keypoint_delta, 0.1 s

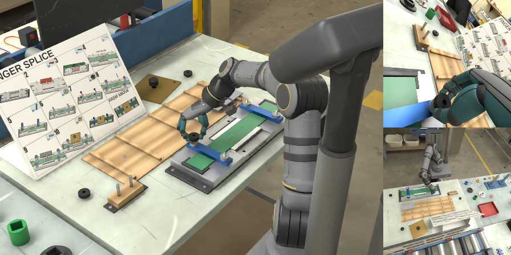R -15 884 1199, 0 100 0, -100 0 1, 22, tips 13 22 104, 20 56 105, 5 56 105. Base. Camera 953, -1 58 81, 100 2 0

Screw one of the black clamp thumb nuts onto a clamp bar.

R500500501484500494515500504t500511497i499496499m500493498 B500500500
